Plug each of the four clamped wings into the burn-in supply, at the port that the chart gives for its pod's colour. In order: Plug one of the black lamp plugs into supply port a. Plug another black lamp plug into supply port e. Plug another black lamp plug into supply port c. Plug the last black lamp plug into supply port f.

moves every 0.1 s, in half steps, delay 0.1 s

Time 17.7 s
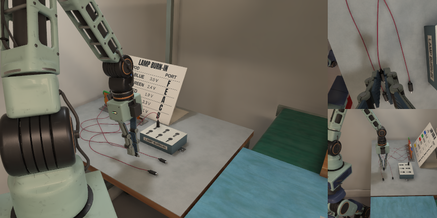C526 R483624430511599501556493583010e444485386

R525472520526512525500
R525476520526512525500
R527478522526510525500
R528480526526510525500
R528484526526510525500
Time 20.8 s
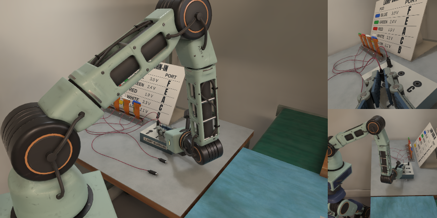C526 R506622454458529586590499544010e514517389

R499516498
R500520500
R500524500
R500528500
R498526501
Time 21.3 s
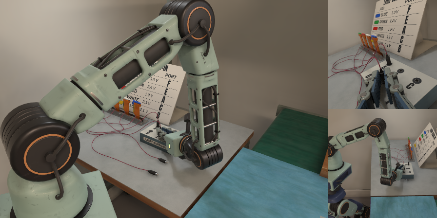C526 R506625454458527587590499544010e517520390

R500524500
R500522500
R500514500
R500506500
R499502498
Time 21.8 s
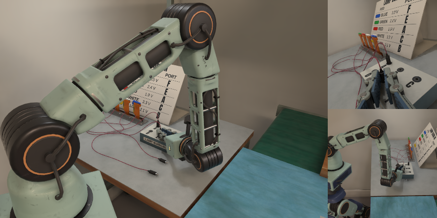C526 R506625454458526587590499544010e517521390

R499498498
hold
hold
R499498498500500500512
hold
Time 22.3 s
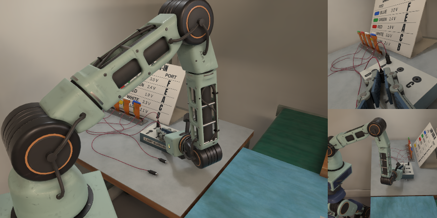C526 R506625454459529586590499543010e516519390

hold
hold
hold
hold
R507492489495498497500
R509484477491496492500
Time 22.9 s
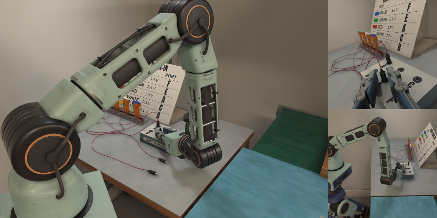C526 R506625454459529586590499543022e516519390

R507478471484494485500
R505480469476492478500
R502480469474488475500
R501484467474488475500
R498486467474490475500
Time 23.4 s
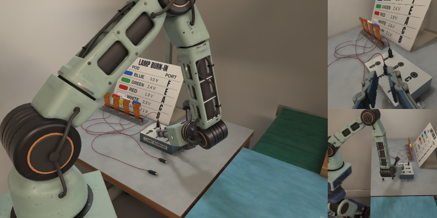C526 R508620446459549577586493550022e504503387

R494486465474490475500
R493490464474488475500
R493492464474488475500
R490494467475490477500
R487496466472490477500
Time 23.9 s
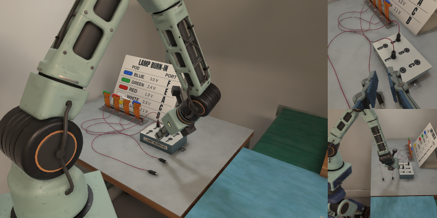C526 R507616437468575558578487561022e486489381

R487500466472490477500
R488500468474488475500
R488502468474488475500
R485504470472490477500
R484508472472490477500
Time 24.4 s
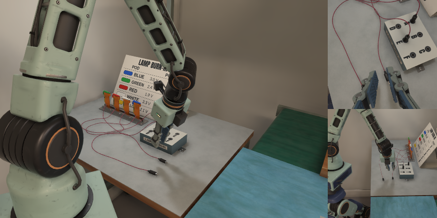C526 R504616428483592535569486571022e471481375

R485508473474490475500
R486510475474490475500
R486512478474490475500
R487516482472490477500
R487518485472490477500
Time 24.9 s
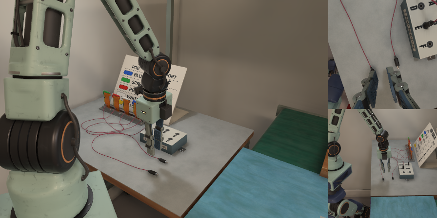C526 R500618421503599510559490580022e458479376

R488520486472490474500
R491518489474490475500
R492518494477492480500
R496518498484494485500
R499512498492496491500
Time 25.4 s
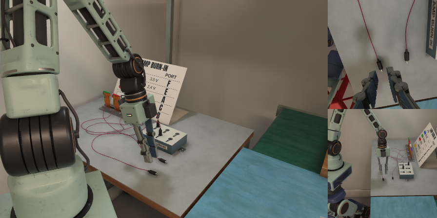C526 R497622418525596488550498587022e441486388

R499504498
hold
hold
R499514498498500501500
R500528497
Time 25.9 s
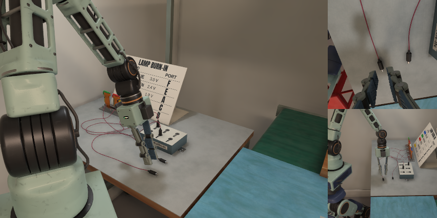C526 R497624418529594485548499588022e437488391

R502532499
R502528499
R499524498
R499520498
R500514500
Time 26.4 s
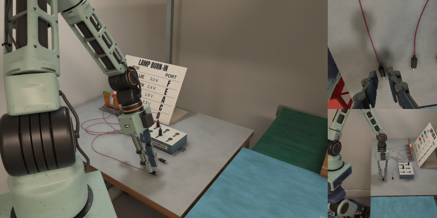C526 R497631417529594484548500588022e438493397

R500512500
hold
R500502500
hold
hold
R500500500500500500478
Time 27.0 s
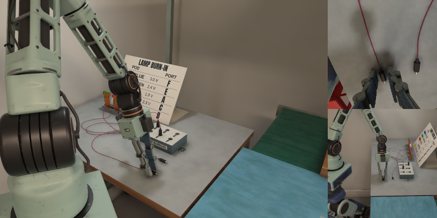C526 R497634417528595484548500588022e439494399

hold
hold
hold
hold
hold
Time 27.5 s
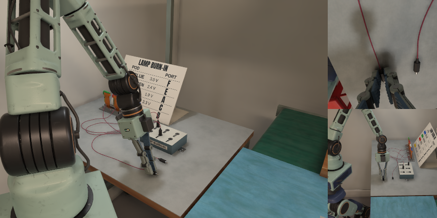C526 R497634417528595484548500588010e439494399

R500496500501500502500
R503482503506502508500
R505468503513506512500
R509460508518508518500
R512462514522510523500
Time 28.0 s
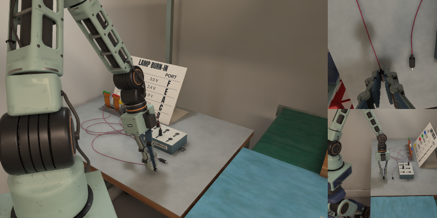C526 R498629418522597490551497586010e444489394

R517464520524512525500
R521466524526512525500
R522470529526510525500
R523472530526510525500
R526476533526510525500
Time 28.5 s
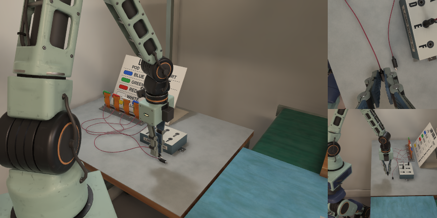C526 R503620424499599512561491579010e462481379

R527478538526510525500
R527482538526512525500
R528486539526512525500
R529488541528512523500
R527492540528510523500
